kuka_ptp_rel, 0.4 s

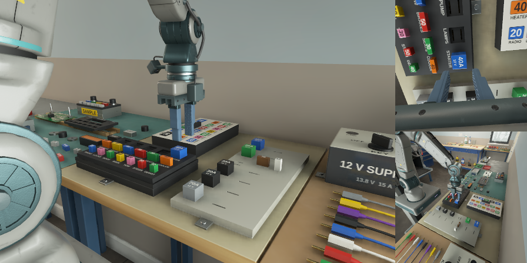R joints 6 13 17 121 -5 47 104, 454 65 96, 1 0 -100, 100 1 1, 37. Torso joints 475. Base. Camera -12 -294 275, 79 54 -29, 57 -82 0

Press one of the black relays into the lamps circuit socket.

PTP_REL {A1 6.38, A2 2.17, A3 -3.91, A4 -0.82, A5 0.29, A6 -1.61, A7 -10.43}
